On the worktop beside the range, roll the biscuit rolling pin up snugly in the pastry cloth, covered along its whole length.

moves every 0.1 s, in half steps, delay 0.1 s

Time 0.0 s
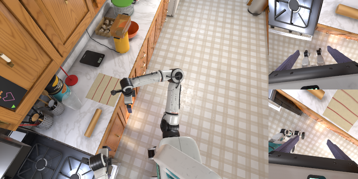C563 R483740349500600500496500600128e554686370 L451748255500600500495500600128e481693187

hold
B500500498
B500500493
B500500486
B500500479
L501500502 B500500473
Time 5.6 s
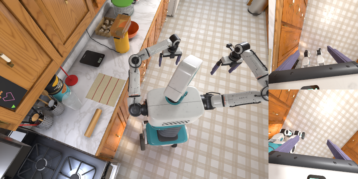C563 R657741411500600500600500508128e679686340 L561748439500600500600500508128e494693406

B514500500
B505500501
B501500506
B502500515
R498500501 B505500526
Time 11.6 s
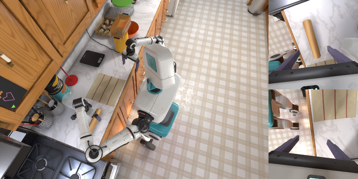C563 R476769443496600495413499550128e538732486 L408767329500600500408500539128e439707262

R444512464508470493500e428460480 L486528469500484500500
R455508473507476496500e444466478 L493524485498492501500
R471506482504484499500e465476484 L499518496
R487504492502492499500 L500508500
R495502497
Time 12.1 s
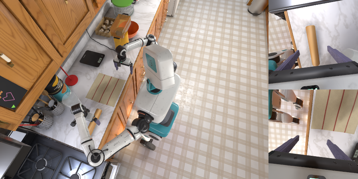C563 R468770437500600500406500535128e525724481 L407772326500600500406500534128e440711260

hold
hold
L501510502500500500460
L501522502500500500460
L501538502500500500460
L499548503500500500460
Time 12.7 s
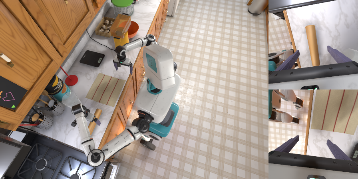C563 R468771437500600500406500535128e525725481 L407777327500600500406500534103e440712260

L499554503500500500476
L501552502e499506498
L501540502
L501526502
L500514500
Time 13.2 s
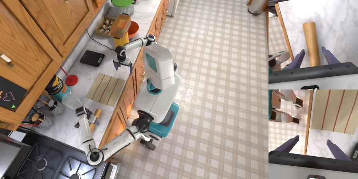C563 R468770437500600500406500535128e525724481 L407788327500600500406500534079e439714260

hold
hold
L500498500502500499460
L500498500502500499460
L500500500500500500460
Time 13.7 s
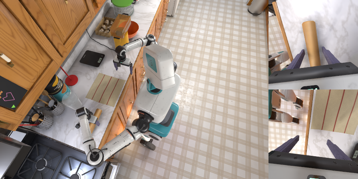C563 R468771437500600500406500535128e525725481 L407789327500600500406500534079e439715260

hold
hold
L500500500500500500470
hold
hold
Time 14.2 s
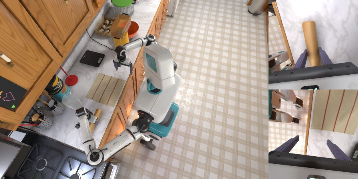C563 R468770437500600500406500535128e525725481 L407789327500600500406500534049e439715260

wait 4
L499488504
L501476510
L505462528
L511456547
L516466568
L520484586
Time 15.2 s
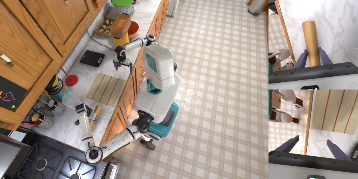C563 R468770437500600500406500535128e525724481 L408781335500600500406500534049e435710267

L521494596
L523498600e471476585
L523498602e477476590
L525498601
L523498602
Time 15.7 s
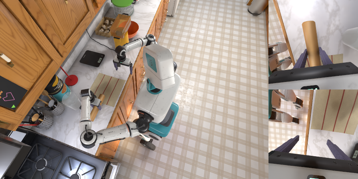C563 R468770437500600500406500535128e525724481 L414781362501600499406501534049e428705291

L523496600
L523498600
L523498600501502502500
L521502594
L519506589e515502584
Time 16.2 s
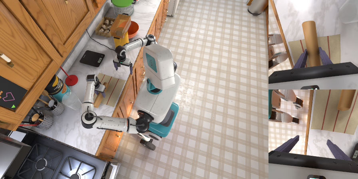C563 R468771437500600500406500535128e525724481 L420781390500600499406501535049e427705318

L516516573e516504568
L512522555e513512553
L508518535
L505512522
hold
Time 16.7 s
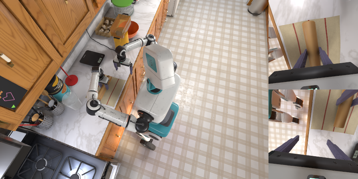C563 R468771437500600500406500535128e525724481 L423786406500600499406500535049e430708332

L499500503
hold
hold
L501504497
L501510497
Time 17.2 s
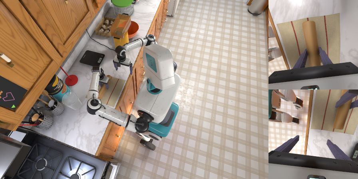C563 R468771437500600500406500535128e525724481 L423786406500600500406500535049e430708332

L501512497
L501512497502498499518
L500508500
L500502500500500500500
hold
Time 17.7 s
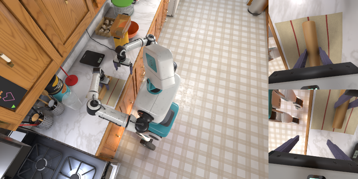C563 R468770437500600500406500535128e525724481 L423789406500600501406500534061e430709332

hold
hold
hold
R499502496500500500460 L499486498
R497506491500500500460e497492499 L499468498
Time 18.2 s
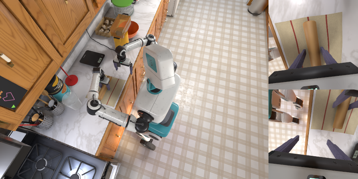C563 R468771437500600500406500535128e524725481 L424789406500600500406500535067e430709332

R494510483500500500460e495484497 L501448491
R491514478e490488495 L505438477
R489518472500500500460 L513452449
R487518473500500500460 L518474422
R487518473500500500460 L524486406
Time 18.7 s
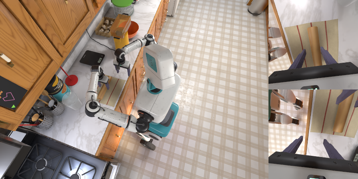C563 R465774431500600500406500535077e520723479 L426776398500600500406499535067e429701320

R489518472500500500462 L526496401
R491520473 L527504403
R490522476 L528510413497500499461
R492528482 L530526433e502504442
R494534489 L532542456e499508466
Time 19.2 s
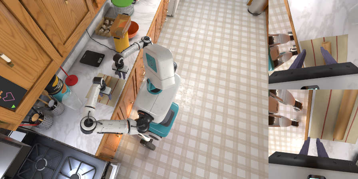C563 R462780424500600500406500535028e515726476 L433777373499600501406499535067e428701297

R499538496 L532552475e496516487
R500538500 L531554486e494516496
R500530500 L523542492
R499518498 L515526495
R500508500 L508512497
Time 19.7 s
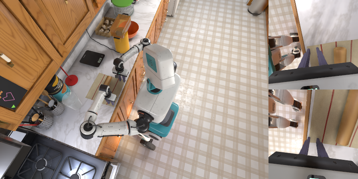C563 R462789423500600500406500535028e515730476 L441789367500600500406500535028e427704296

hold
hold
hold
R500506500 L500506500
R501516502500498500500 L501514502
R501518502 L501518502
